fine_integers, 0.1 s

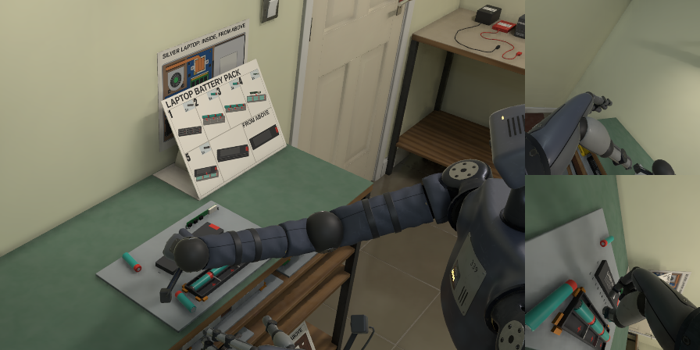R 670 -242 60, -40 -53 -75, 80 -60 0, 10, tips 15 29 125, 15 64 125, 6 43 75, -10 40 66, -21 39 60. L 549 205 315, 59 -79 -17, -80 -55 -23, 96, tips 15 12 123, 21 -106 124, 4 -106 125, -13 -107 122, -28 -104 102. Camera 554 959 1113, -2 -83 -55, -100 -1 7
67003,-24216,6045,23958,11939,-9048,996,1504,2882,12454,1540,6422,12531,581,4335,7466,-1003,4038,6608,-2105,3933,5969,54948,20463,31476,17693,-11552,16777,9600,1503,1195,12310,2112,-10564,12424,397,-10618,12530,-1257,-10691,12154,-2815,-10436,10223

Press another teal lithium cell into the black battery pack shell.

67615,-27990,6774,22877,11621,-10258,847,1504,2996,12456,1516,6393,12533,571,4313,7452,-1010,4061,6610,-2146,3929,6010,54969,20462,31459,17691,-11554,16773,9600,1502,1195,12310,2112,-10563,12425,397,-10616,12531,-1257,-10692,12153,-2815,-10435,10223
